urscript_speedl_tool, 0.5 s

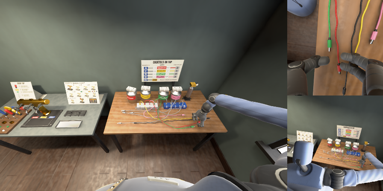R 552 913 530, 1 100 1, -11 -1 99, 28, tips 0 -26 158, 15 24 160, -15 24 160. Base. Camera 971, 0 70 72, 100 1 0

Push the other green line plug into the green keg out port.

speedl(in_tool([0.093, -0.042, 0.006, 0.01, 0.01, -0.05]), a=5)
rq_move(209)
set_thumb([0.000, 0.000, 0.000])
set_index([0.000, 0.000, 0.000])
set_middle([0.000, 0.000, 0.000])
set_base([0.000, 0.000, 0.000])
